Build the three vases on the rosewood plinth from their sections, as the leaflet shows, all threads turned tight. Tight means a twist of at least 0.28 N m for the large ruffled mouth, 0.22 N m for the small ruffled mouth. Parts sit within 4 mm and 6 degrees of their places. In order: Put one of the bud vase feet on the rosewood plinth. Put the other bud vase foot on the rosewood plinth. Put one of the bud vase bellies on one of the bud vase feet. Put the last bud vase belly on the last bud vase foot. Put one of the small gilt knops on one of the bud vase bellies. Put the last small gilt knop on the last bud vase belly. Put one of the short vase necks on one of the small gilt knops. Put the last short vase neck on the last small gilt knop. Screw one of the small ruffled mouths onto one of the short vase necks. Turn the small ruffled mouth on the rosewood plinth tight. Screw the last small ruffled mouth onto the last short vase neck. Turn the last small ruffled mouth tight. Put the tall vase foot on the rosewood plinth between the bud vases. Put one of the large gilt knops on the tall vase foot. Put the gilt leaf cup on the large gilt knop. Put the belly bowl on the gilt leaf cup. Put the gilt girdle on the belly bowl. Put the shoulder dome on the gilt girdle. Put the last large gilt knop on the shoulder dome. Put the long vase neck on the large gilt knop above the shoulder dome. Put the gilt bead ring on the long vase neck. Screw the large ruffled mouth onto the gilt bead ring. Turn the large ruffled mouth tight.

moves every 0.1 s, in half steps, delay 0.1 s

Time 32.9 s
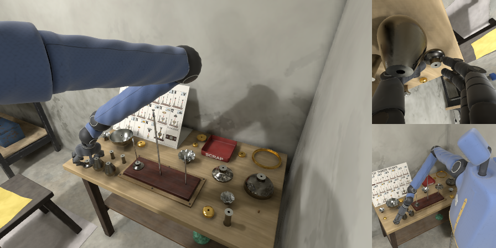C533 R368684455461585536413480455037t500470677i515529678m485529678e496550417

Rt500512496
Rt500513495i500491497
Rt500510497i500491497
Rt500509498
hold
hold
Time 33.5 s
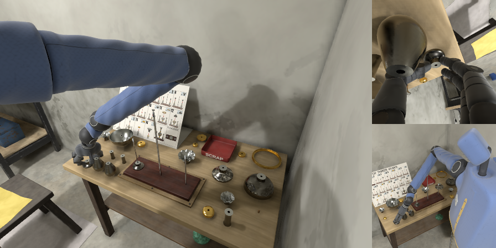C533 R368684455461585536413480455020t500483674i515522677m485529678e496550417

hold
R500486498
R500474498
R500460498
R499446496
R502424498
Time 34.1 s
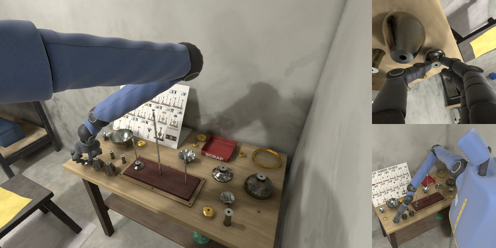C533 R368678455461585537413480455020t500483674i515523677m485529678e497548417

R505408495500502500500
R528406486500508500500
R554416475500512500500
R580442463500516500500
R593464456498518500500
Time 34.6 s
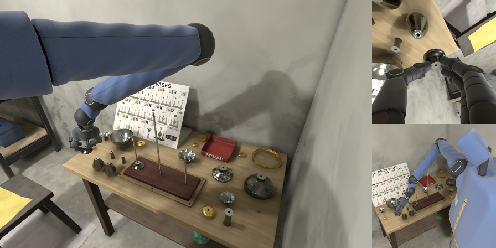C533 R377657452464584539411480460020t500483674i515523677m485529678e506534412

R601480453498522500500
R601486453500522500500
R598486451500522500500e538428447
R600480449500524500500e537428441
R598474451500524500500e531424443
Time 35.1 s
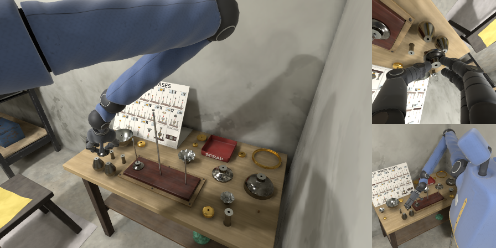C533 R401653441471585544405480477020t500483674i515523677m485529678e517513398

R598474449500522500500
R596474450500522500500
R595472448500522500500
R593468448500522500500
R595468448500524500500
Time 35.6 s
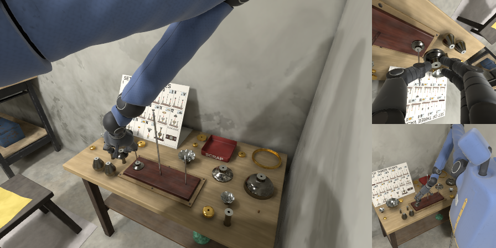C533 R429645427482585550402479499020t500483674i515523677m485529678e524492384

R594468450502524500500e510430439
R597468454502524500500e509432435
R600468459500522500500
R599468463500522500500
R601470473500522498500
